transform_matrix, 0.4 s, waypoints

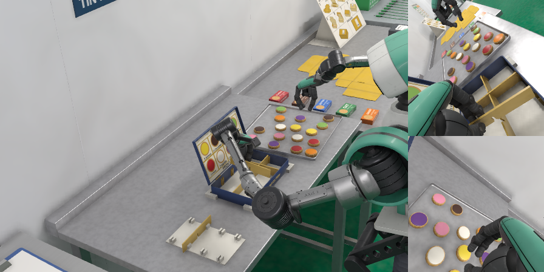R 477 -339 131, 0 0 -100, 99 -10 0, 16, tips 15 31 125, 24 63 125, 6 62 125, -10 40 66, -22 39 59. L 546 16 73, 8 -6 -100, 0 100 -6, 0, tips 15 -40 124, 24 -52 125, 6 -53 125, -10 -42 56, -22 -41 51. Base. Camera -230 1365 1089, 49 -71 -50, -84 -53 -7
right matrix: 0.101 0.995 0.004 0.477 0.995 -0.101 -0.003 -0.339 -0.003 0.004 -1.000 0.131; gripper: 0.016; thumb: 0.015 0.031 0.125; index: 0.024 0.063 0.125; middle: 0.006 0.062 0.125; ring: -0.010 0.040 0.066; little: -0.022 0.039 0.059
left matrix: -0.997 -0.004 0.078 0.546 -0.009 0.998 -0.060 0.016 -0.078 -0.060 -0.995 0.073; gripper: 0.000; thumb: 0.015 -0.040 0.124; index: 0.024 -0.052 0.125; middle: 0.006 -0.053 0.125; ring: -0.010 -0.042 0.056; little: -0.022 -0.041 0.051
base: 0.000 0.000 0.000

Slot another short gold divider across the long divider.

right matrix: 0.101 0.995 0.004 0.477 0.995 -0.101 -0.003 -0.339 -0.003 0.005 -1.000 0.131; gripper: 0.018; thumb: 0.015 0.030 0.125; ring: -0.010 0.040 0.065; little: -0.021 0.040 0.059
left matrix: -0.997 -0.004 0.079 0.544 -0.009 0.998 -0.060 0.016 -0.079 -0.061 -0.995 0.066; thumb: 0.017 -0.055 0.119; index: 0.022 -0.045 0.123; middle: 0.005 -0.045 0.122; ring: -0.010 -0.041 0.057; little: -0.021 -0.041 0.051
base: 0.000 0.001 0.000
